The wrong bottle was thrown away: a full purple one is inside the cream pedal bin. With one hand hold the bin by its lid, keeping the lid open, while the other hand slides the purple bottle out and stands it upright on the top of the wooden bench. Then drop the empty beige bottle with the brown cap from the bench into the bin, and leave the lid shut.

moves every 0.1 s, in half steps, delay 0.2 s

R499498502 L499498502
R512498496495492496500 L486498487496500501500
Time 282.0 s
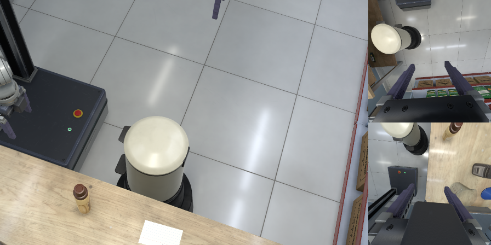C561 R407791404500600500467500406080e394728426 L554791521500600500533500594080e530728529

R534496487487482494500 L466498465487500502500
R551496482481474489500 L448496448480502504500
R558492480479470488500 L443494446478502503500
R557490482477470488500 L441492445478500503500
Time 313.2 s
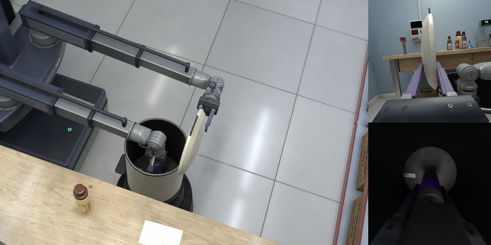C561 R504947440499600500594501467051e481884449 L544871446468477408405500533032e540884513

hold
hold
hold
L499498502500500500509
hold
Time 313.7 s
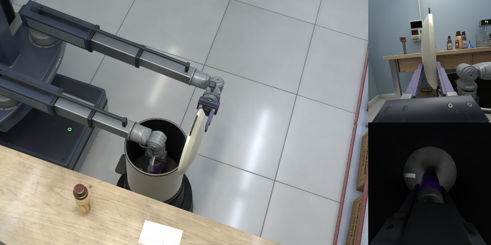C561 R504947440500600500594500467051e481884449 L544871446469477408405500532032e540884514

L499498502500500500509
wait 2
R499494502 L500494500
R499484502e498486499 L500482500e503486499
R498466499e498470499 L497464501e503470499
R498448499e498456499 L497444501498500499509e501456498
R497436501e498450499 L497430501497500501509e501450496
R499434502e499450502 L498428499497500501509e499450496
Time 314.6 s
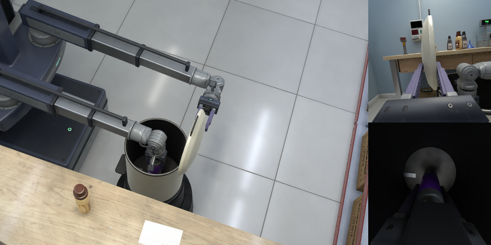C561 R504944440500600500594501467051e481879449 L544868446468479408405500533033e540879514

R499434502e500452500 L497432501500500500509e499452496
R498436499e500452500 L497438501e501452498
R498436499e498452499 L497442501503502499497e501452498
R498438499e498452499 L498446499503502499496e501452498
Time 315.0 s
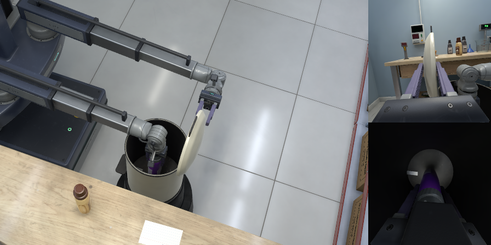C561 R504933440500600500594501467051e481869449 L544856446469476408405500532032e540869514

R499448502e500452500 L498454499e500452500
R499462502e499466502 L498470499e497466501
hold
L499498502500500500497
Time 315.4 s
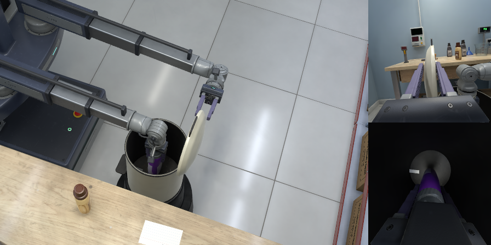C561 R504923440500600500594501467051e481860449 L544846446468477408406500533029e541860513

hold
L497498501
L497498501500500500496
hold
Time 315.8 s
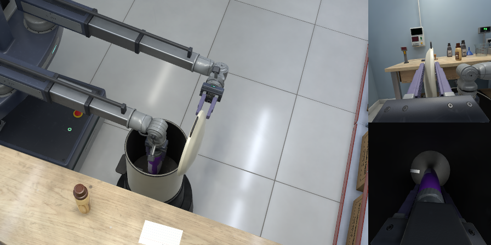C561 R504923440500600500594500467051e481860449 L544846446468477408406501533027e541860513

hold
R498496493501500498500 L499498502500500500492
R499496460502502488500
R499494425506504477500
R503490425511506468500 L497498501
R511484449516506465500
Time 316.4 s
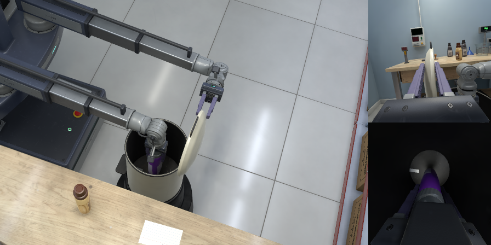C561 R504922435504600501594496466051e477860442 L544846446468477408405501532026e540860513

R517480481518506466500
R517474500522506467500
R514468515523506470500
R509462522525504471500
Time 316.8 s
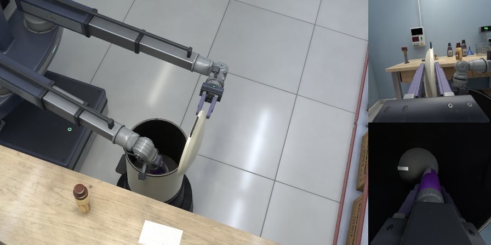C561 R508919427530594514589478460051e467860431 L544846446468477408405501532026e540860513

R501456528525504471500
R493452527526504469500
R484446526524502468500
R479442524522502467500
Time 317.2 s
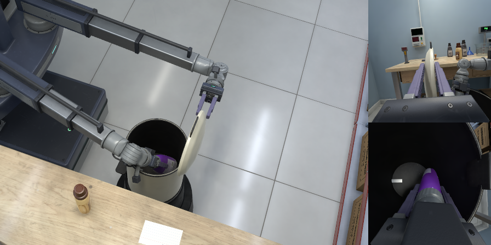C561 R508913430546584527583469453051e457860427 L544846446468477408405501532026e540860513

R474438521520502467500
R471434515518502466500
R472430514517502464500
R475426510515502463500
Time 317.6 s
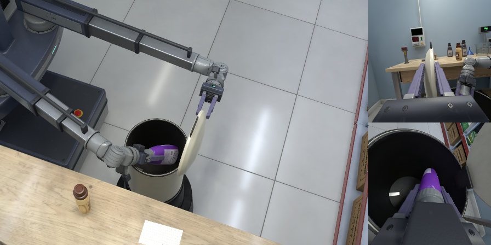C561 R504902435564567538574459447051e443860427 L544846446468477408405501532026e540860513

R484424509515502463500
R495420509515502463500
R509418512516502465500
R519422513516502467500 L497498501502502501540
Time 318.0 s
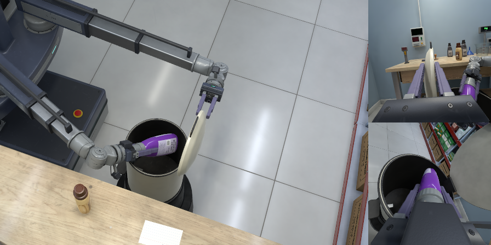C561 R500888437579544543562449441051e432860427 L544846446468477408405501532026e540860513

R516446510512500479500 L497498501502502501540
R507474505505500491500 L497498501502502501540
L499498502502502501540
L499498502501502503540
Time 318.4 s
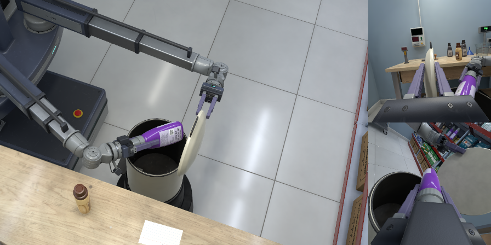C561 R503876438585525546551444435051e431860427 L544846446468477408405501533026e540860513

L500496500500500500535
L500496500500500500500
hold
L499498502
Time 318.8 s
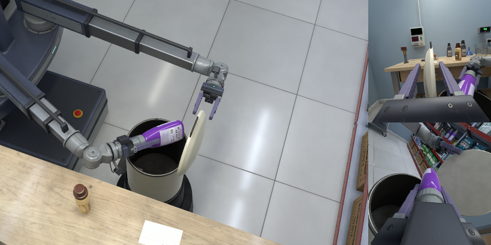C561 R503875438585524546551444435051e431860427 L543846446468477408406501533058e541860513

hold
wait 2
R497496501 L499496502
R497490501e500492500 L499490502e500492500
R499482502e500484500 L499482502e500484500
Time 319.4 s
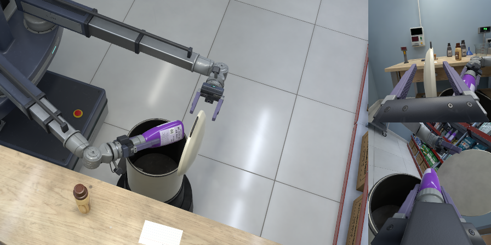C561 R503875439585525546551444435051e431860427 L544846446468477408406500533071e541860513

R499474502e500476500 L497474501e500476500
R499468502e500472500 L497468501e500472500
R500460500e500464500 L500462500e500464500
R500454500e500458500 L500454500e501458498
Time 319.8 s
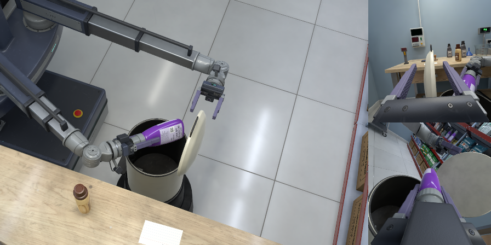C561 R503871439585525546551444435051e431856427 L543841446468477408406500533071e541856513

R500448500e498456499 L499448502e500456500
R497440501e498452499 L497440501e498452499
R497436501e498452499 L497438501e499452497
R497440501e497452501 L500440500e499452497
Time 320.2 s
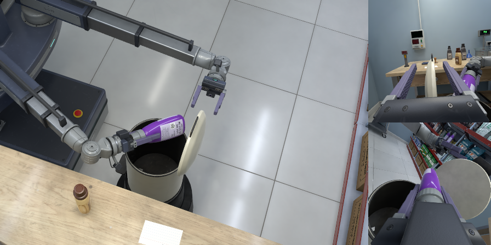C561 R503862438585524546551444435051e431847427 L544832446468476408406500533071e541847513

R499442502e500452500 L499442502e500452500
R499442502e500452500 L499442502e500452500
R499444502e500452500 L499444502e500452500
R500446500e500452500 L499446502e500452500
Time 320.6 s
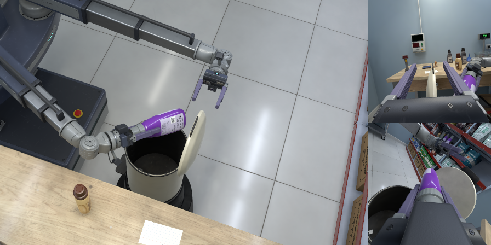C561 R503850439586523546550444434051e431837427 L544820446468475409406500533071e541837513

R500442500e500452500 L499444502e500452500
R499442502e500452500 L497442501e498452499
R497442501e497452501 L497442501e500452500
R497446501e500452500 L497446501e500452500
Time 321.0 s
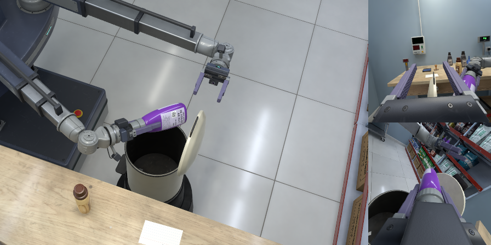C561 R503840439586523546550444434051e431827427 L543810446468475409406500533071e541827513

R499446502e500452500 L499446502e500452500
R499444502e500452500 L499446502e500452500
R499442502e500452500 L499444502e500452500
R500442500e500452500 L499444502e501452498
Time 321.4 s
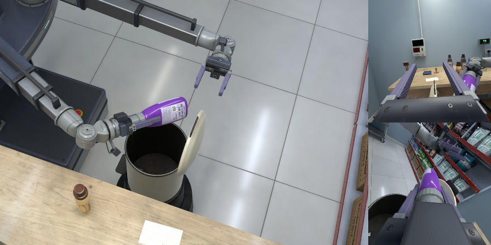C561 R503831439586523546551444434051e431817427 L543802446468476409406500533071e540817513

R499442502e500452500 L500442500e501452498
R499442502e500452500 L500442500e501452498
R497444501e498452499 L497444501e500452500
R498444499e500452500 L497444501e500452500
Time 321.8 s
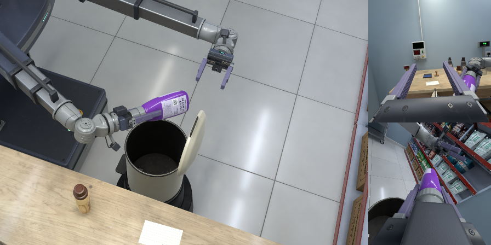C561 R503820439586523546550444434051e431807427 L544790446468475409406500533071e541807513

R499444502e500452500 L499444502e500452500
R499446502e500452500 L499446502e500452500
R499444502e500452500 L499446502e500452500
R497442501e498452499 L499442502e500452500
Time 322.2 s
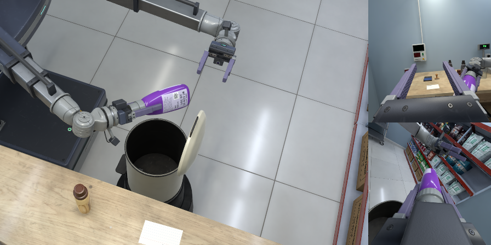C561 R503811439586523546551444434051e431797427 L544782446468475409406500533071e541797513

R497442501e500452500 L499442502e500452500
R499446502e500452500 L497446501e500452500
R500444500e500452500 L497446501e498452499
R499446502e500452500 L497446501e500452500
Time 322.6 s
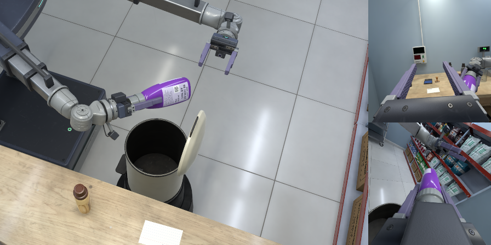C561 R503801439586523546550444434051e431787427 L544772446468475409406500533071e541787513

R497444501e500452500 L499444502e500452500
R499444502e500452500 L499444502e500452500
R499448502e500452500 L499448502e500452500
R499456502e502452501 L499456502e499452502
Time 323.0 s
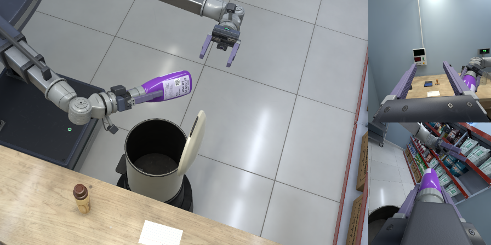C561 R503791438586523546551444434051e431777427 L544762446468475409406500533071e541777513

R497464501e500460500 L499464502e499460502
R497472501e500474500 L497474501e500474500
R499482502e500486500 L497484501e498486499
hold
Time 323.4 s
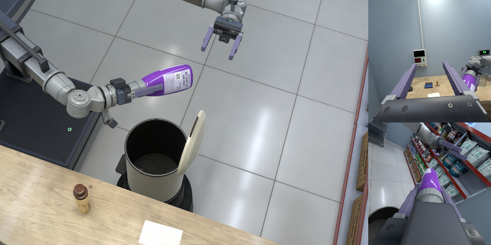C561 R503784439585525546551444435051e431769427 L544755446468477408406500533071e541769513

hold
L499496502
hold
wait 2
R479518488504506512500 L486530478516504497497
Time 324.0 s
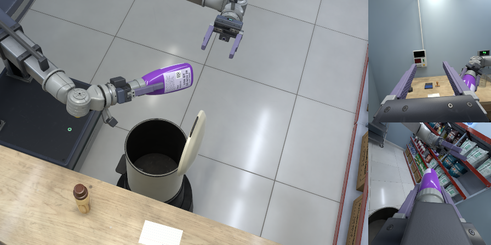C561 R503784439585525546551444435051e431768427 L544754446468477408406500533071e541768513

R460538475510512527500 L473562457530506493496
R450550468513518534500 L466580446539508492500
R455550465512520534500 L467582450539508490497
R461548465512520534500 L470582458539508490500
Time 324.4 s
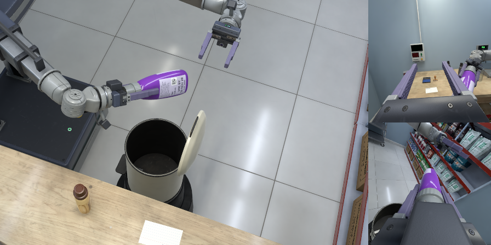C561 R497790434584535542554456428051e426768426 L540764439464493407407497536067e539768508

R466546463512522532500 L473584463537506490500
R469544462512524532500 L475584468540506489500
R471542460511524529500 L478582473538506488496
R473540457511526529500 L480580478538506488500
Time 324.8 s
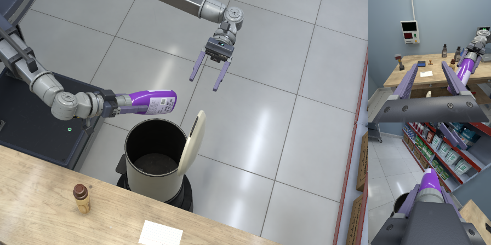C561 R490799427580550533550474417051e423768425 L534780431460519410408493539064e537768498

R476538453512526527500 L481578481538504488500
R481536451512528527500 L486576487539504486500
R484534450512528527500 L487576489539504486496
R486532449512528525500 L493572495537502485500
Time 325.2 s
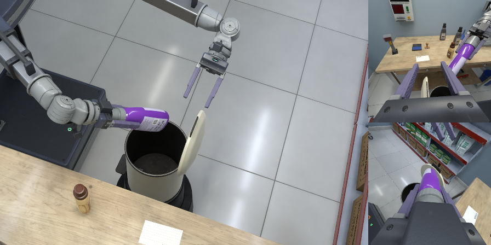C561 R485809416573565522535491407051e422768422 L531798426460548422409490541056e535768489

R489530447512530525500 L494568498538502483500
R491530446512530525500 L497564501536502483500
R492528444511530523500 L499560504536502483496
R494526443511530523500 L502556507536500481500
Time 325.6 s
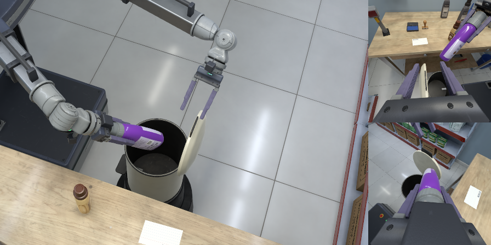C561 R483814406566574515519503402051e426768416 L530810425464568436409489539056e531768480

R496524444511532523500 L507552511536500481500
R499524442511532523500 L509546512534500480500
R499522442511532523500 L512542513534500480496
R499520442511532523500 L514536513533500478500
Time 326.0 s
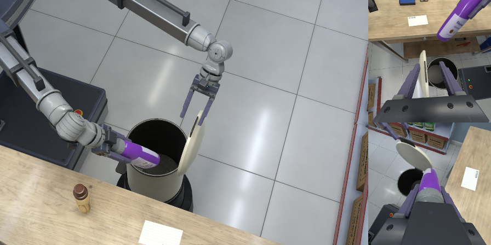C561 R483821393554584507493513401051e432768409 L531822427475587457407491537048e528768470

R499520442509532522500 L516532516534500476500
R498518446509530522500 L519524517532498475500
R499518447509530524500 L518518515529498476492
R497518448509532524500 L513508511518498485500
